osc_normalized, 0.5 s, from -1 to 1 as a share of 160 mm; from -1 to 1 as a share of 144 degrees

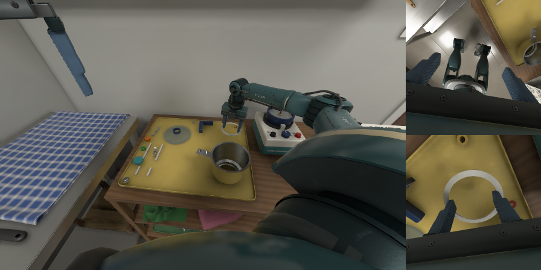R 483 -489 849, 1 1 -100, -88 -47 -1, 65. L 351 34 1225, 0 0 -100, 0 -100 0, 110. Base. Head -35 42. Camera 98 -48 1310, 61 -43 -67, -57 -82 0

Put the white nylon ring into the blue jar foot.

[-0.286, -0.424, 0.659, 0.000, 0.000, -0.018, -0.31, 0.000, 0.000, 0.000, 0.000, 0.000, 0.000, -1.00, 0.000, 0.000, 0.000, 0.000, 0.000]
